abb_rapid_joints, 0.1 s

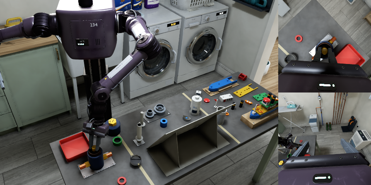R joints -26 72 56 118 -65 6 -96, 511 -384 476, 78 35 -52, 41 -91 0, 110. L joints 95 12 -125 87 -42 -11 -40, 547 0 138, 33 -16 -93, -43 -90 0, 21. Torso joints 827. Base. Camera 1372 111 1107, -78 9 -62, 11 99 1
T_ROB_R: MoveAbsJ [-25.6,71.9,55.9,117.7,-64.8,6.1,-96.2], vmax, fine, tool0;
T_ROB_R: g_MoveTo 110.0;
T_ROB_L: MoveAbsJ [94.7,12.2,-124.7,87.3,-42.5,-10.6,-40.4], vmax, fine, tool0;
T_ROB_L: g_MoveTo 21.2;
Set_torso [827.2];
Set_base [0.0,0.0,0.0];

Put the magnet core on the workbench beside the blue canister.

T_ROB_R: MoveAbsJ [-25.6,71.8,55.9,117.8,-64.8,6.1,-96.2], vmax, fine, tool0;
T_ROB_L: MoveAbsJ [96.0,12.7,-123.8,88.5,-43.7,-10.1,-39.8], vmax, fine, tool0;
T_ROB_L: g_MoveTo 0.4;
Set_base [0.0,0.1,0.0];
